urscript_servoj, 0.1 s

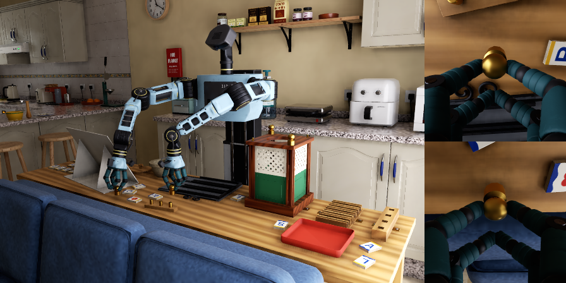R joints 85 29 -118 63 -94 46 132, 632 -225 47, 31 -1 -95, 1 100 0, 19, tips 19 -17 129, 19 18 131, -19 5 126, -19 -5 126. L joints 92 7 -124 69 105 -59 148, 514 30 65, 0 -1 -100, -1 -100 1, 17, tips 19 16 129, 19 -17 131, -19 -5 126, -19 5 126. Torso joints 719. Base. Camera 1621 1024 556, -80 -57 -20, -58 81 -2
servoj([1.4752, 0.4995, -2.0569, 1.1033, -1.6418, 0.8089, 2.3113]) # right
rq_move(212) # right
set_thumb([0.019, -0.017, 0.129]) # right
set_index([0.019, 0.018, 0.131]) # right
set_middle([-0.019, 0.005, 0.126]) # right
set_ring([-0.019, -0.005, 0.126]) # right
servoj([1.6038, 0.1142, -2.1579, 1.2103, 1.8330, -1.0328, 2.5760]) # left
rq_move(215) # left
set_thumb([0.019, 0.016, 0.129]) # left
set_index([0.019, -0.017, 0.131]) # left
set_middle([-0.019, -0.005, 0.126]) # left
set_ring([-0.019, 0.005, 0.126]) # left
set_torso([0.719])
set_base([0.000, 0.000, 0.0000])

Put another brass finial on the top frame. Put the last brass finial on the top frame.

servoj([1.5619, 0.5709, -2.0617, 1.2495, -1.6641, 0.8629, 2.3698]) # right
rq_move(246) # right
set_thumb([0.019, 0.009, 0.117]) # right
set_index([0.020, -0.022, 0.105]) # right
set_middle([-0.019, -0.019, 0.109]) # right
set_ring([-0.019, 0.019, 0.109]) # right
servoj([1.7669, 0.2289, -2.1167, 1.4298, 1.8557, -1.1110, 2.6484]) # left
rq_move(248) # left
set_thumb([0.019, -0.009, 0.117]) # left
set_index([0.019, 0.022, 0.106]) # left
set_middle([-0.019, 0.019, 0.110]) # left
set_ring([-0.019, -0.019, 0.110]) # left
set_base([0.000, 0.000, 0.0002])
